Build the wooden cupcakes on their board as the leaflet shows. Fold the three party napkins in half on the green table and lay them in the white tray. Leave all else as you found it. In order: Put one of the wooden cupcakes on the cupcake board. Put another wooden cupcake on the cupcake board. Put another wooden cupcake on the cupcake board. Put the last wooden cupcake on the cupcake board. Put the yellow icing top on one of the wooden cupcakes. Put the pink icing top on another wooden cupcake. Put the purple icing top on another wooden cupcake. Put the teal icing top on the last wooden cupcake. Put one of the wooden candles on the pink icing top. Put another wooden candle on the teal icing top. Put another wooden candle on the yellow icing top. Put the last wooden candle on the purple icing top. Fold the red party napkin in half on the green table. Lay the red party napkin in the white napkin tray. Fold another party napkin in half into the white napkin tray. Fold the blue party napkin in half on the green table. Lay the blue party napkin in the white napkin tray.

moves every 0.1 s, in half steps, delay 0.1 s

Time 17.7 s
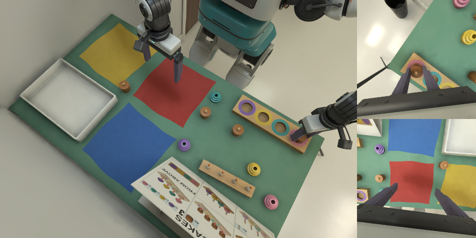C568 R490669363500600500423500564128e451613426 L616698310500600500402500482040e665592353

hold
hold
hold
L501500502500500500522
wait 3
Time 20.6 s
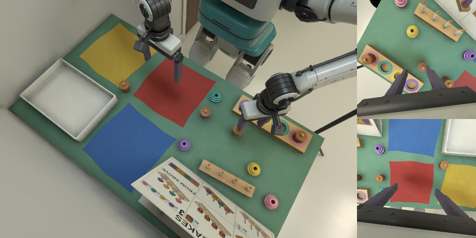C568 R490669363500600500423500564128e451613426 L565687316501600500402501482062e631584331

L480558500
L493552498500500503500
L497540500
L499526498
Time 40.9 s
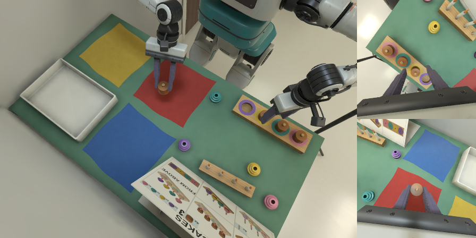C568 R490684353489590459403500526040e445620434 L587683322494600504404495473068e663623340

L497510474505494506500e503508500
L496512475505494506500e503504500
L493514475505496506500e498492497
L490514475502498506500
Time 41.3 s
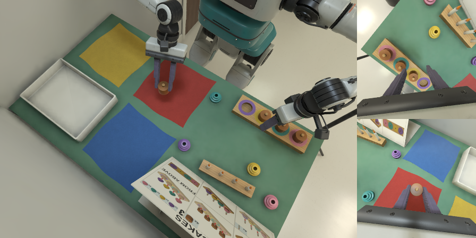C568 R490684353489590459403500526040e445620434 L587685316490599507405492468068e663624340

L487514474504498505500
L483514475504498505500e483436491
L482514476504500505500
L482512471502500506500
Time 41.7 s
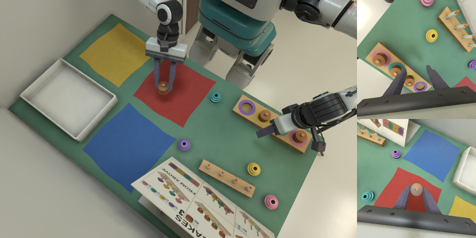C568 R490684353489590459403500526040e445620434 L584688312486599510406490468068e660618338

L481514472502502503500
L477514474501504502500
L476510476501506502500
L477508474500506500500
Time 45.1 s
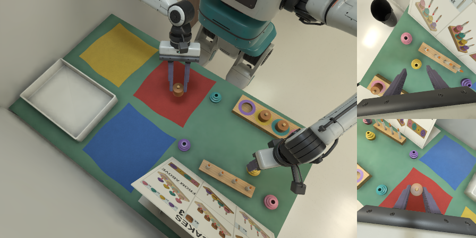C568 R506684351498590457400499503040e449620428 L572686281500600500402500482068e628593325

R586500486499466498500
R587498488499466498500
R584498488500466500500
R586500486500466500500
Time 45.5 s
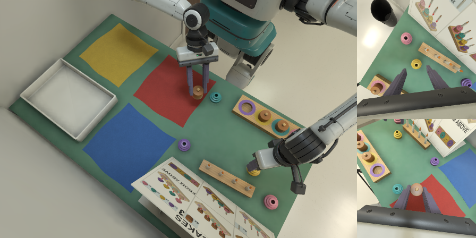C568 R523684348508590458402500481040e455621419 L572686281500600500402500482068e628593325

R586500486499466498500
R585500489499466498500
R585502489500466500500
R587504488500466500500
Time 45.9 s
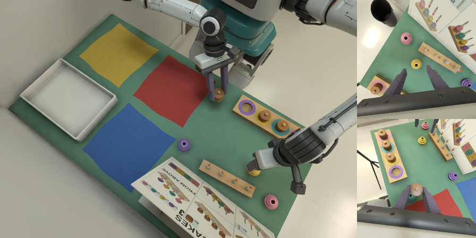C568 R544684345519590462411500454040e464621410 L572686281500600500402500482068e628593325

R584506488500468500500
R579508487499476498500
R573510486499488498500
R561516490500496500500
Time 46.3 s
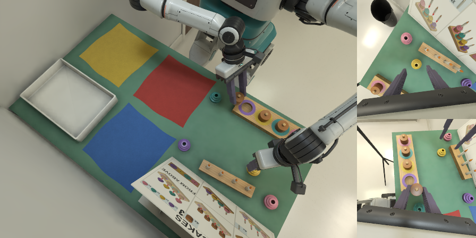C568 R562686342527591467423500436040e476623402 L572686281500600500402500482068e628593325

R549520492
R534522491
R522522493499500498500
R512518496
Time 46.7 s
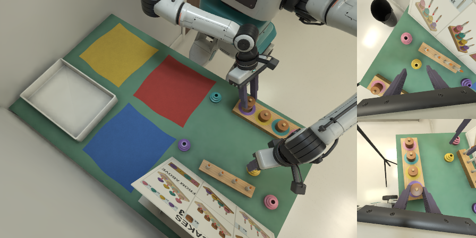C568 R571690340527591468423500436040e486625397 L572686281500600500402500482068e628593325

R504512499
hold
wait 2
R498502501
R497506502
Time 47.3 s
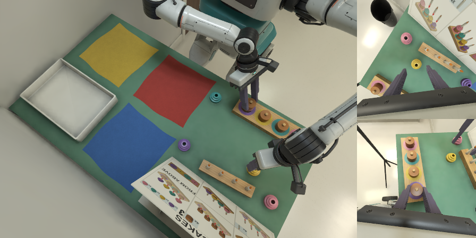C568 R573692340528590467424500436040e487627397 L572686281500600500402500482068e628593325

R498508504
R500508503
R500508500
R500508500
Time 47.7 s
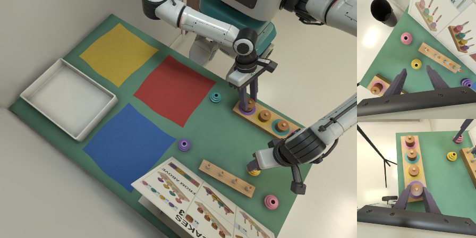C568 R572694341528590467424500436040e487627397 L572686281500600500402500482068e628593325

R500508500
R500510500
R500510500
R498510501
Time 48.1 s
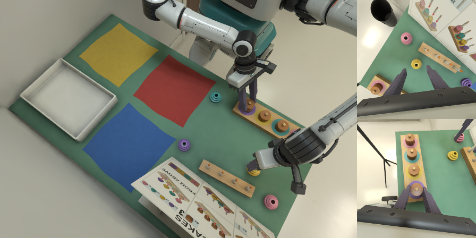C568 R572696341528590467424500435040e487628397 L572686281500600500402500482068e628593325

R498508501
R498510501
R500510500
R500500500
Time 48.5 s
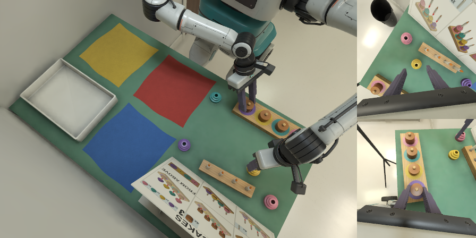C568 R572697341528590467424500435040e487629397 L572686281500600500402500482068e628593325

hold
hold
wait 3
R500500500500500500524
hold
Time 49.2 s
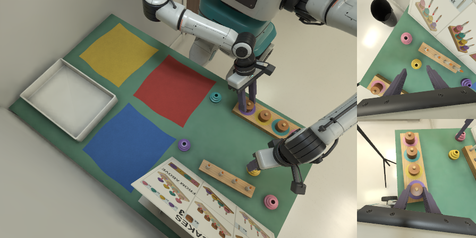C568 R572697341528590467424500436040e487629397 L572686281500600500402500482068e628593325

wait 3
R500500500
hold
hold
R498496501
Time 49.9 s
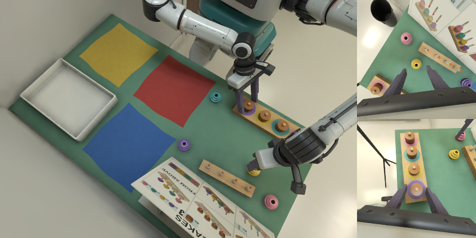C568 R572698341528590467424500436064e487629397 L572686281500600500402500482068e628593325

R497490502
R495482504
R493476508
R490468510
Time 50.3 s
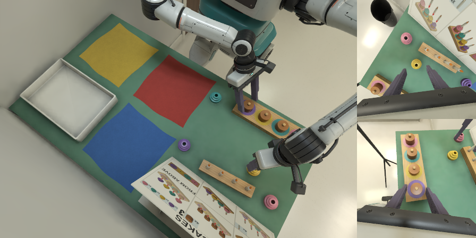C568 R572695341528590467424500435064e486628397 L572686281500600500402500482068e628593325

R489458511
R484450515
R474446515501502502500
R455456517506514501500
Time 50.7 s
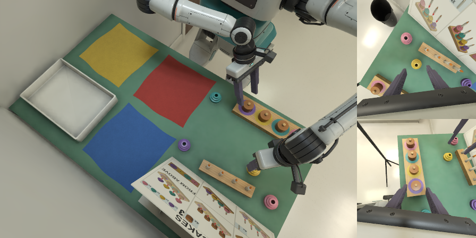C568 R568685344528590467423500436064e483623399 L572686281500600501402500482068e628593325

R435468518510526500500
R423480515511532501500
R420486514513532500500
R419490513513532500500 L500502500
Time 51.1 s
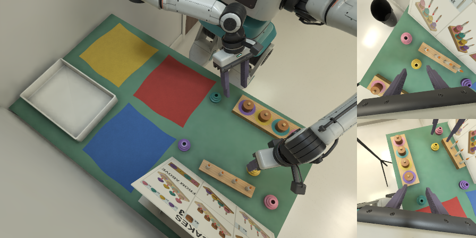C568 R556679347522592468414503449064e474618403 L572686281500600501402500482068e628593325

R419492513513532500500
R419494513511534501500 L500506500
R418496516511534501500 L500508500
R418496516513532500500 L500512500
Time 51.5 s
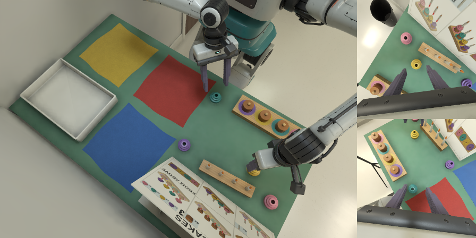C568 R536677351514595472403507476064e465616410 L572687281500600501402500482068e628593325

R418496516513532500500 L500514500
R418496516511534501500 L500518500
R420496517511534501500 L500520500
R420498517513532500500 L502524499
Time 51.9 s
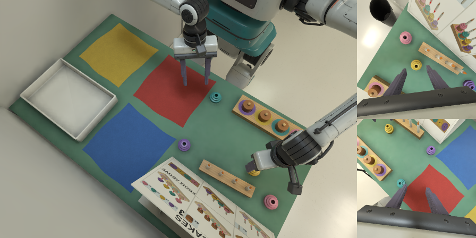C568 R518676354507597478400508502064e457614417 L572690281500600501402500482068e627594324

R420498517513532500500 L502526499
R419498520511532501500 L500526500
R419498520511534501500 L500526500
R422498520513534500500 L500524500
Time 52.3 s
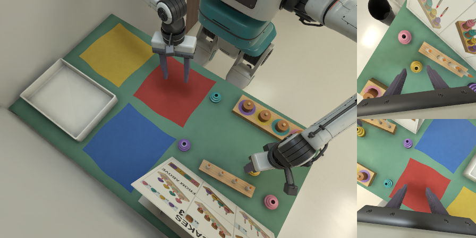C568 R502675358503599485403507523064e451614425 L572695281500600501402500482068e626596323

R422500520513532500500 L500524500
R426500519511530501500 L500524500
R435498518510526503500 L500522500
R444498516508524501500 L500518500
